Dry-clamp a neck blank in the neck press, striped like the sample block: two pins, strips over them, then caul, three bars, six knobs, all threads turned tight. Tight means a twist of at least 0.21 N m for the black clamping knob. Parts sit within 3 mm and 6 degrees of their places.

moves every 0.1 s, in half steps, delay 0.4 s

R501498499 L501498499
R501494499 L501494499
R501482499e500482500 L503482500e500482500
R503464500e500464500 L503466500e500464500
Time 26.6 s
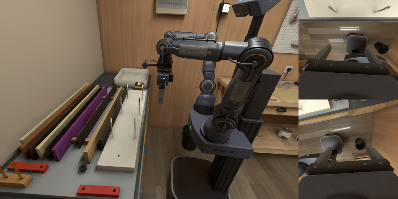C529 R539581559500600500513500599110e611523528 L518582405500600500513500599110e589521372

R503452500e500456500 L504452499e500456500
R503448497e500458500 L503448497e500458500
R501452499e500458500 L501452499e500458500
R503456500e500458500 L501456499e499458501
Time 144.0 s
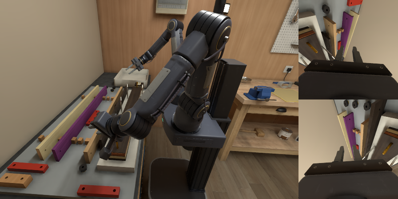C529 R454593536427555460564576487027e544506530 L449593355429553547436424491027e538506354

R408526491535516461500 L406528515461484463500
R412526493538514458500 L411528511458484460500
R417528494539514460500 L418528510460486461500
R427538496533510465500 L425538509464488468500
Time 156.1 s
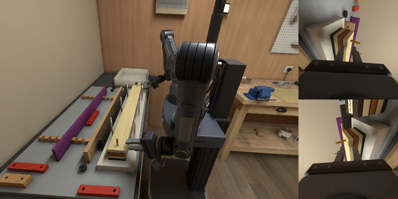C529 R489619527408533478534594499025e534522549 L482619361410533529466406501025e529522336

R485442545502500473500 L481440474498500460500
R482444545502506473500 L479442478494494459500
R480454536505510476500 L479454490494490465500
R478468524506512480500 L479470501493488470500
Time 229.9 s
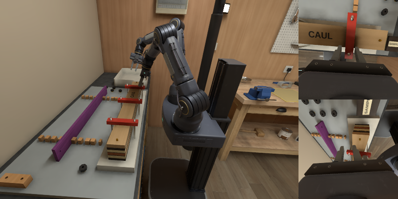C529 R470590538475589461597526496027e547504527 L484600495469595501502500600046e520510423

L464486385504466493500
L461490379503464494500
L464494382503464494500
L464498382503462494500
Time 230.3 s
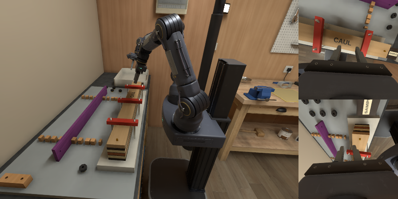C529 R469589538475589461597526496027e547504527 L477590473473596499484497599046e521504404

L464502382503460494500
L463506381503458494500
L465510383501460496500
L464514382501458496500
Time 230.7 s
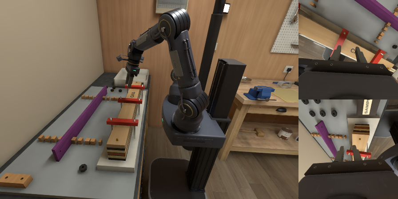C529 R470589538475589461597526496027e547504527 L469588450478597496461495592046e523502392

L464518382501458496500
L465520383500460497500
L464524385499460499500
L464528385497460497500
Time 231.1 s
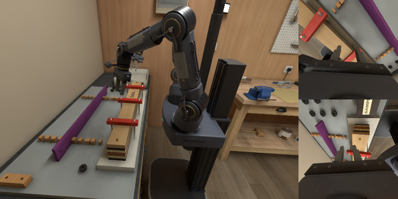C529 R470589538475589461597526496027e547504527 L460590425483598492435495576046e525501383

L465532389497462497500
L468538389499464499500
L469544393499466499500
L469552396497468500500
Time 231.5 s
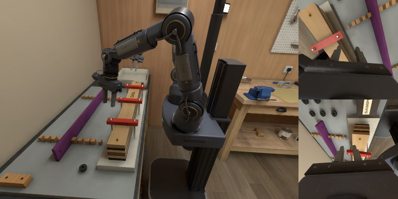C529 R470589538475589461597526496027e547504527 L452595399489599488414497552046e523503378

L468562398497470500500e445538478
L472568405497474500500
L477582416497480500500
L481590432499488501500
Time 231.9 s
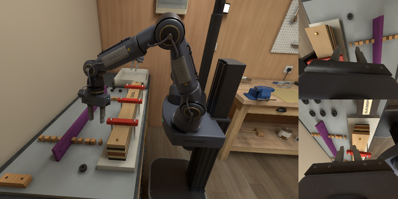C529 R470589538475589461597526496027e547504527 L443605372496599485403500523046e512509375

L488584456499494501500
L495566477
L500534492
hold
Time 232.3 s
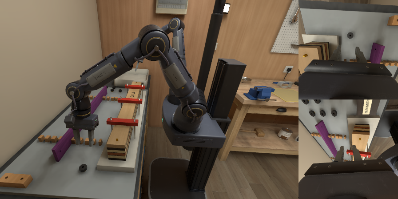C529 R470589538475589461597526496027e547504527 L437621353500598483400501505046e499520370

L501498501
hold
hold
hold
